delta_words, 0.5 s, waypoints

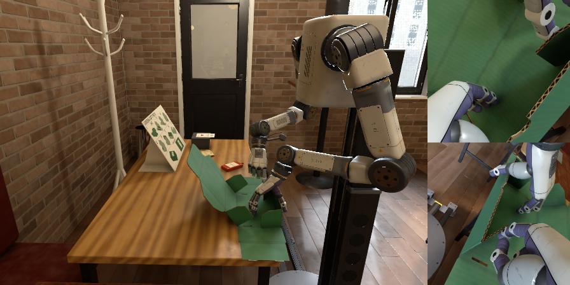R 203 553 1102, 1 99 11, -14 11 -98, 0, tips 32 78 94, 28 110 121, 5 40 64, -10 38 59, -22 37 54. L 208 583 907, 17 94 -29, 95 -23 -20, 96, tips 16 10 123, 21 -101 125, 4 -106 125, -13 -107 122, -28 -104 102. Base. Camera 1413, 0 33 95, 100 0 0

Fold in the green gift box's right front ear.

R left 5 up 34 away 7 tipaway 0t500500500i501502499m500500500r500500500l500500500 L right 3 down 13 near 2 tipnear 1 tipright 4 close 12t500498500i506510502m500500500r500500500l500500500 B500500500
